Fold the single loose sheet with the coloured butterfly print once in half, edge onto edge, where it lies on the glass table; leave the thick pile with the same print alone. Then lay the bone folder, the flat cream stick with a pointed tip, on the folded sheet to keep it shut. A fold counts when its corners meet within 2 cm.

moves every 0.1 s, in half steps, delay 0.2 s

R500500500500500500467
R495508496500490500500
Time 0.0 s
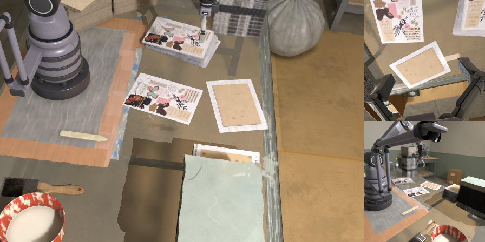C550 R533711516501600500510500600092

R486520487500476500500
R482528483500466500500
R482530483500464500500
R480528484500464500500
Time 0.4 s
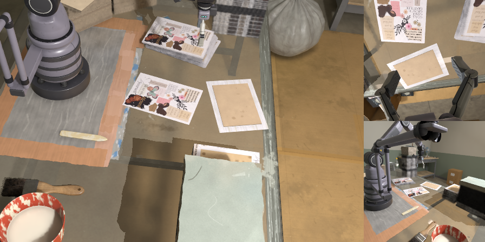C550 R532714514501600500497500600075

R479528482500464500500
R479530482500464500500
R478530485500464500500
R478528485500462500500
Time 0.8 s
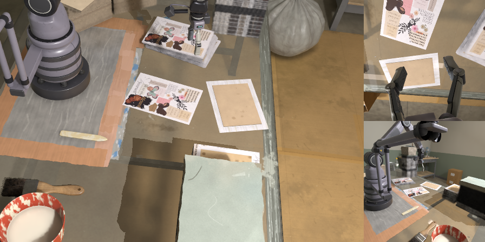C550 R527720510501600500470500595059

R476528486500464500500
R476530486500464500500
R476530486500464500500
R475530487500464500500
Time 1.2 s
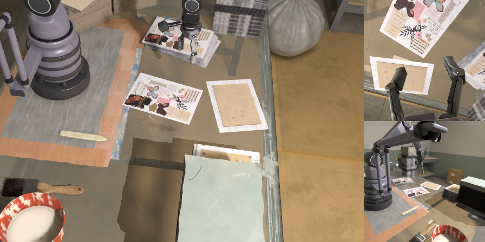C550 R522727507501600500444500583059

R472532486498464501500
R473534487498464501500
R473534487501464502500
R471538488501464502500
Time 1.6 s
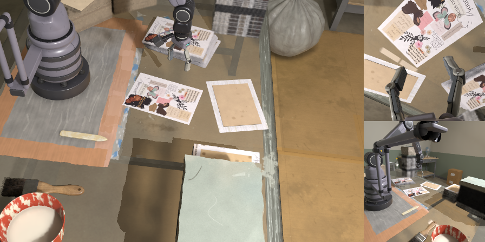C550 R516734504500600500423500564059

R471542488500464500500
R473550492500468500500
R476560493500474500500
R484548495500482500500
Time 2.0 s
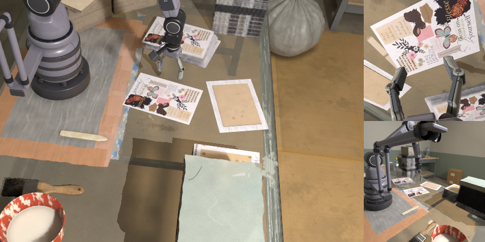C550 R510743501500600500409500541059

R493522499
hold
hold
R500504500
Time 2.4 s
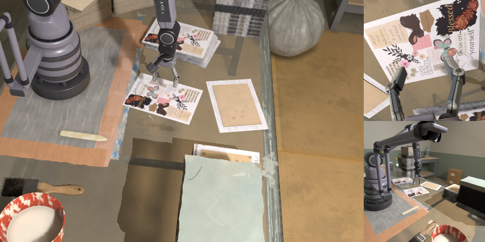C550 R507751501500600500405500531059

R502532504
R503560505500502500500
R500564504
R499556503
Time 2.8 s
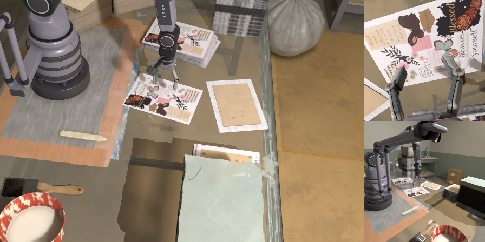C550 R507756501500600500405500531059

R499544503
R498532501
R500520500
R500514500
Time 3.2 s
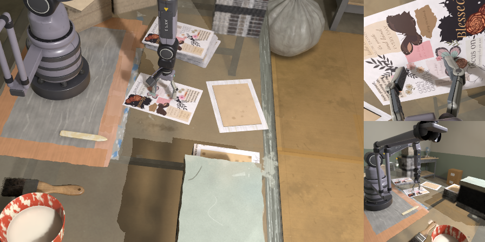C550 R507767502500600500405500532059

hold
hold
hold
R500502500500500500463
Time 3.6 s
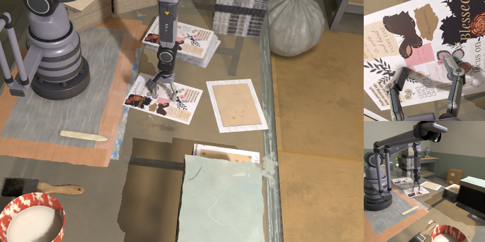C550 R507770502500600500405500532059

R499504498
hold
hold
hold
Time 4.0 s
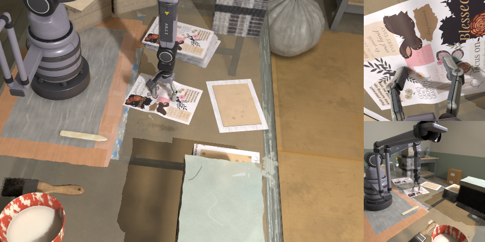C550 R507769502500600500405500532055

hold
hold
R496510502
R496504502
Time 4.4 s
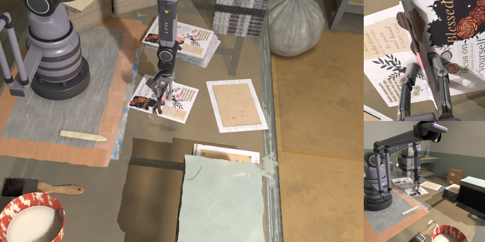C550 R507768502500600500405500532024

R498498501
R500496500
hold
R500498500
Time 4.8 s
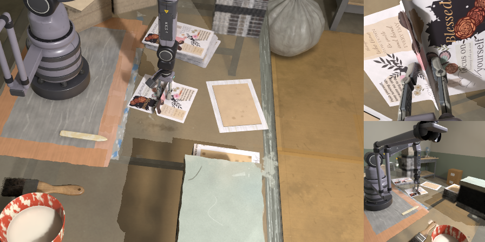C550 R507768502500600500405500532022

hold
R500500500500500500490
R500498500500500500490
R500498500500500500490
R500498500500500500491
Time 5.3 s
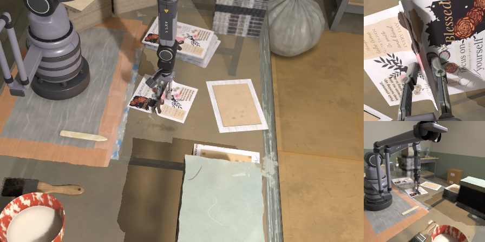C550 R507768502500600500405500532020

R500500500500500500494
hold
R500498500501500502495
R503480501501500506500
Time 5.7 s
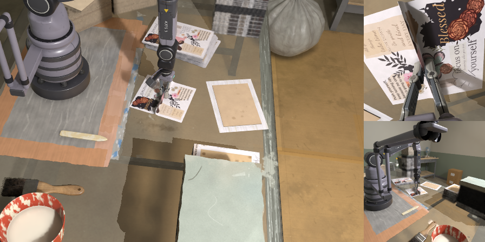C550 R507767502500600500405500532002

R503462501504500512500
R500460500509500520500
R502464499510500527500
R502468499509500529500
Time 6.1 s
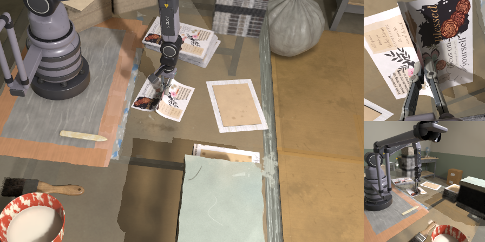C550 R507762502493600502405493532002

R500472500509500529500
R501474502510500531500
R501474502511500533500
R500474500511500533500
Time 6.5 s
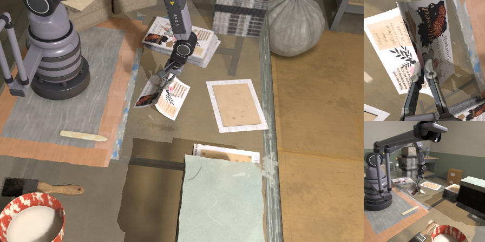C550 R507755502472595509410470530002

R500476500511500533500
R500476500511500533500
R500476500511500533500
R500478500512500535500
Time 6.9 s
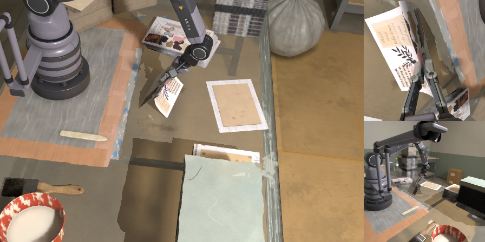C550 R508750502449584517420446527002

R499482498512500535500
R499486498511500533500
R500488500510500531500
R500492500506500519500
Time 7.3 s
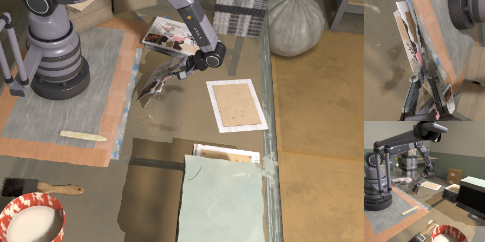C550 R508745502430567523436426521002

R500498500504500507500
hold
hold
hold
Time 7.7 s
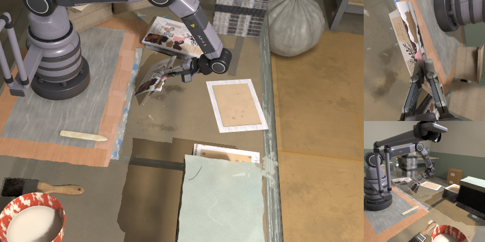C550 R508744501422557526446418518002

hold
R516522496
R535542488
R542548486498500496500
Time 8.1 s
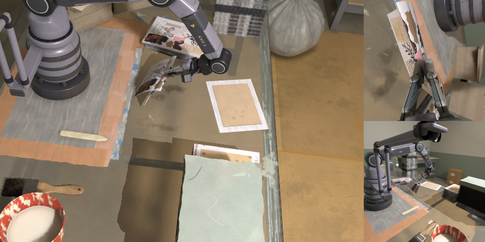C550 R508744501422557526446418518002

R542546486495500487500
R541546487492500477500
R536544487491500471500
R528536489489500467500
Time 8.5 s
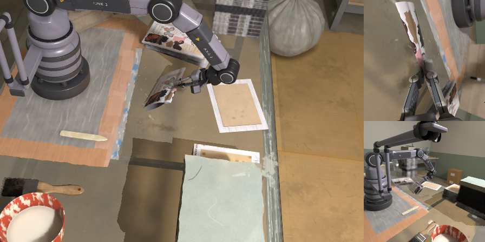C550 R517755498426563525441422520002

R523530492488500465500
R516524496488500465500
R510520497488500465500
R506516499489500467500
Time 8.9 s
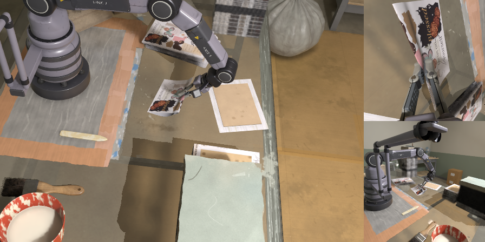C550 R524763496444581519423441526002

R504514500489500467500
R502512499489500467500
R499510498490500469500
R500506500494500481500
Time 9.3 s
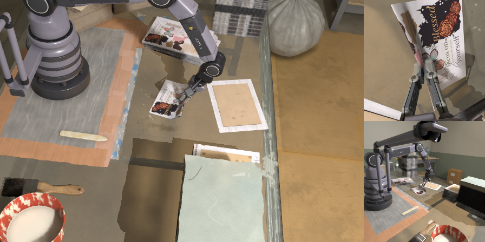C550 R525766496466593511411464530002

R500502500
hold
hold
R500498500500500500539
R502496499
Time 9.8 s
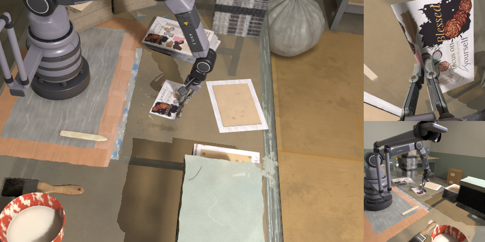C550 R525767496477597508408476531002

R502492499
R502490499
R502486499
R504480500
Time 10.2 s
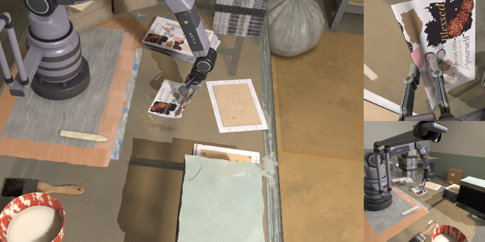C550 R525766496477597508408476531019

R508470498
R505460493
R479450475498506501500
R450444459498510501500
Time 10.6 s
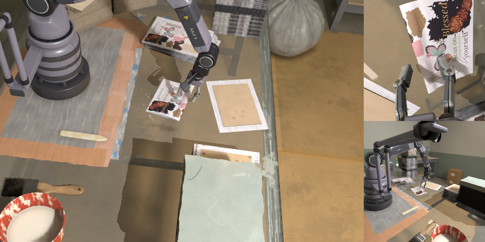C550 R526760495477597508408476531041

R436448448497516499500
R430456442495524496500
R430466442495530496500
R432472446495532496500
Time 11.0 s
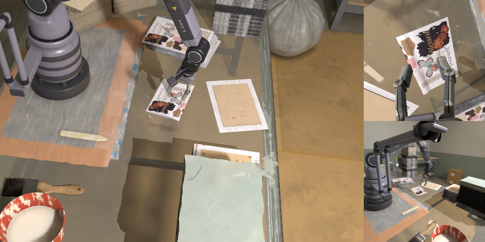C550 R515749486479597508411477540041

R435478451494534497500
R437484455494534497500
R440488460495534498500
R442488463495534498500
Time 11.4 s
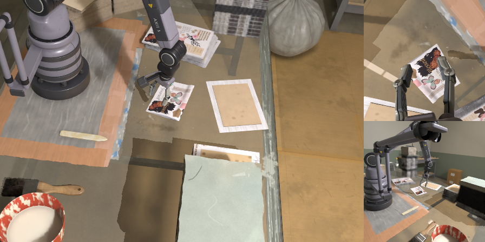C550 R500743474485598509424483562041

R443490467494534497500
R445492470494534497500
R445494473494534497500
R444496476494534497500
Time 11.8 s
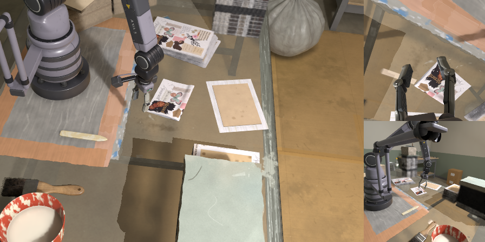C550 R487741466489599508442487581041

R445496478495534498500
R444498480496534497500
R442502481495534496500
R441506484494534497500
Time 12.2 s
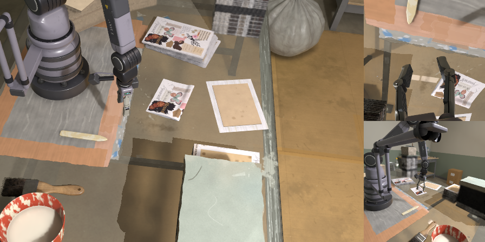C550 R474740461494600506465492593041

R440510485495534498500
R438518486495532498500
R434532488495532498500
R433542491495530498500
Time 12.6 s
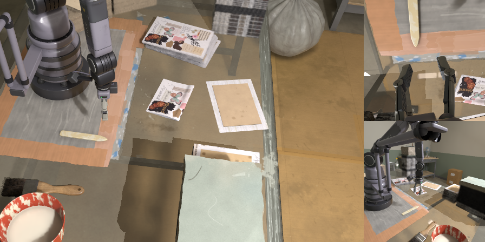C550 R461742457498600503491496600041

R443552492496522497500
R459554495497512499500
R478534498
hold
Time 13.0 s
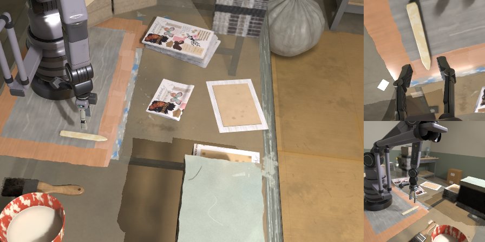C550 R448752455500600501510499599041

hold
R502500499500500500500
hold
R500500500
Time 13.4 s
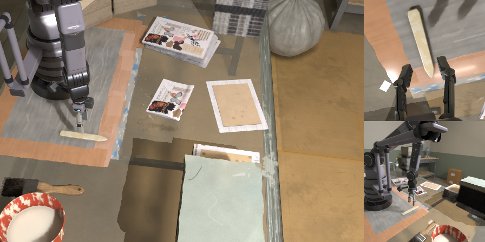C550 R446755455500600500511500599041

R500504500
R497528499500502500500
R496552500
R496554502500502500500
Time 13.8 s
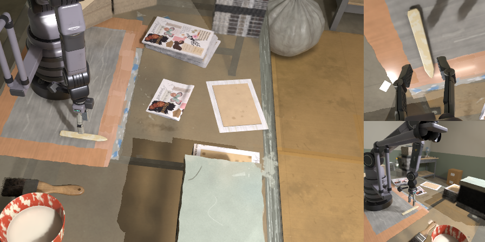C550 R446756455500600500511500599041

R498546501
R500534500
R500522500
R500510500
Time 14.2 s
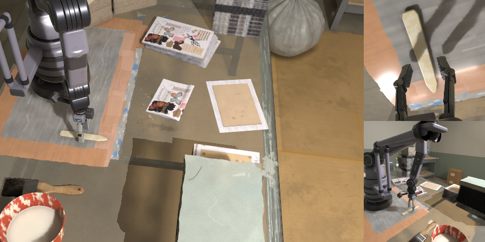C550 R445767455500600500513500599041

R500504500
hold
hold
R500502500500500500468
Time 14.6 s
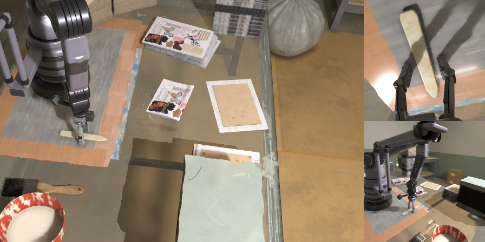C550 R445769455500600500513500599041

hold
hold
hold
hold
hold
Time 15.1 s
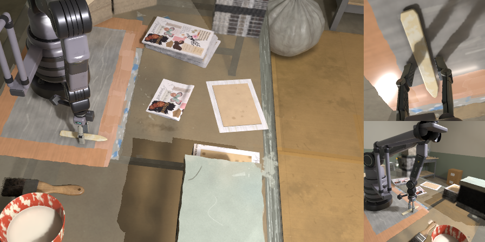C550 R445769455500600500513500599031

hold
R501500502
R504474500500498500500
R512442498500492500500
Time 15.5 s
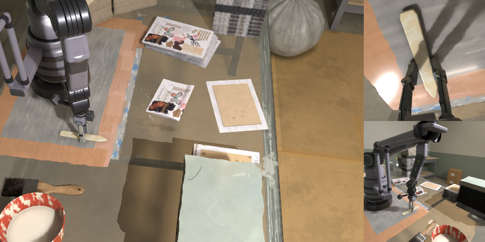C550 R445769455500600500513500599021

R529428503500482500500
R541430509503474501500
R549444515502468499500
R552460517500466500500
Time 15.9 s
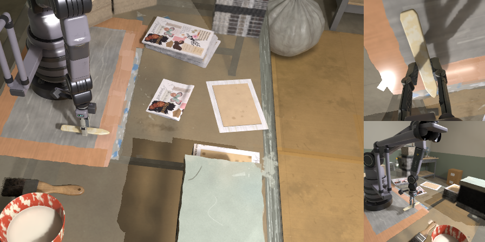C550 R449758455500600500506500600021

R552474520500466500500
R551484522500464500500
R550490525500464500500
R549492528500466500500
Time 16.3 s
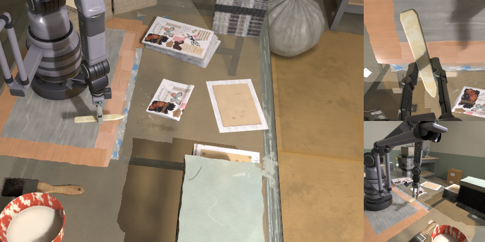C550 R460749459500600500481500598021

R550494530500466500500
R549498532500466500500
R549500535500466500500
R550500537502466499500
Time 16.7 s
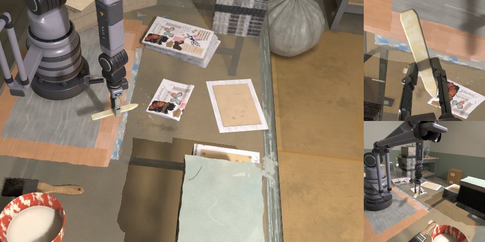C550 R471747465499600500455500589021

R549502540502466499500
R548504542499464498500
R549504544499464498500
R549506549500466500500
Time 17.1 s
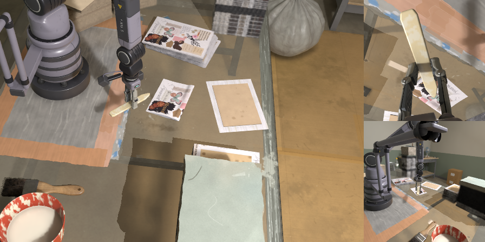C550 R482747473499600500433499574021

R550510555500466500500
R552514558500466500500
R557520563500468500500
R557528567502470499500
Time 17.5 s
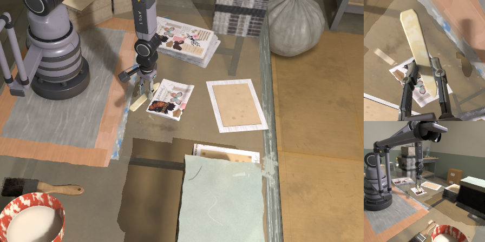C550 R493748484500600500415500553021

R548534556502480499500
R535534540500490500500
R521520523500496500500
hold
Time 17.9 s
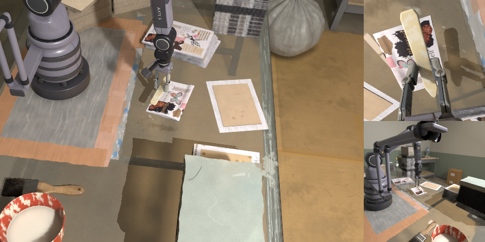C550 R505754498500600500406500534021

R500500500
hold
hold
hold
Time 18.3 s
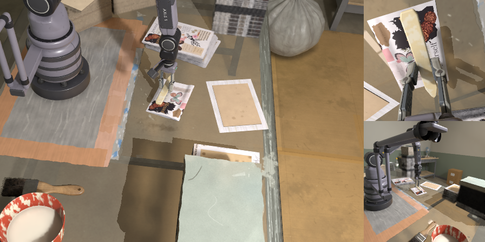C550 R508757501500600500405500532021

R500522500
R500544500
R500544500
R500534500
R500526500
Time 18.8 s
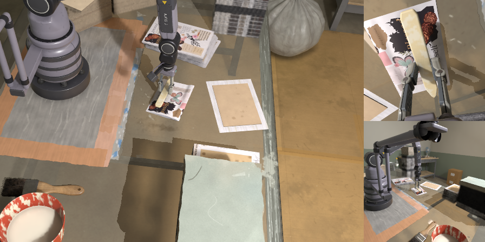C550 R508762501500600500405500533021

R497518499
hold
R500502500
hold
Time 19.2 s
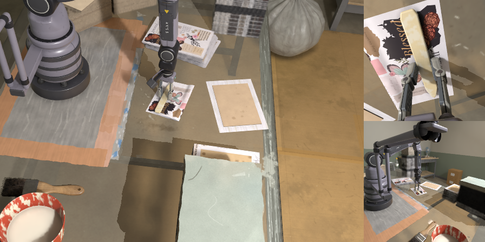C550 R508768501500600500405500533021

hold
R500500500500500500512
hold
hold
hold
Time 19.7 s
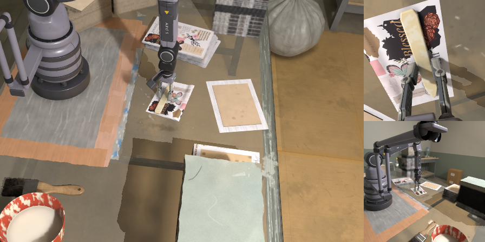C550 R508768501500600500405500533023

R502494499
R503474496
R502450495
R499428485
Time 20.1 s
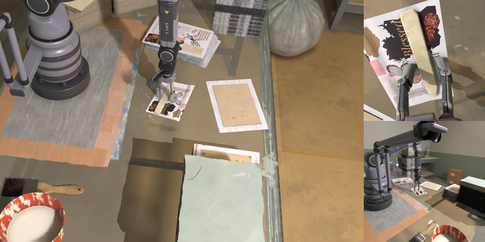C550 R508768501500600500405500533033

R494414472
R487412459
R481420451
R480440454
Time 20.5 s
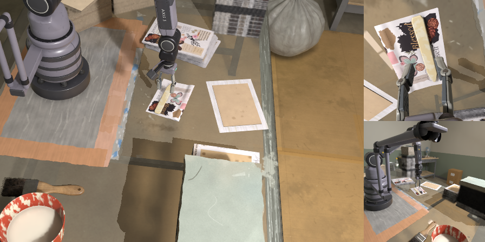C550 R508753497500600500405500533033

R483460464
R490478478
hold
hold
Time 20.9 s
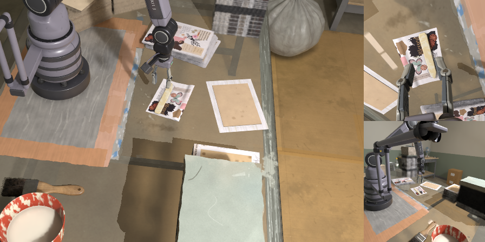C550 R503739487500600500405500533033

hold
hold
hold
hold
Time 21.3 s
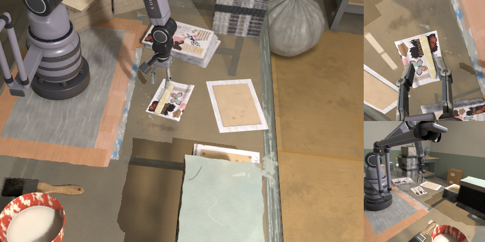C550 R503738486500600500405500533033

hold
hold
hold
hold
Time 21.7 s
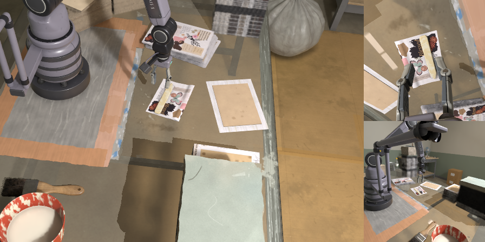C550 R503738487500600500405500533033

done
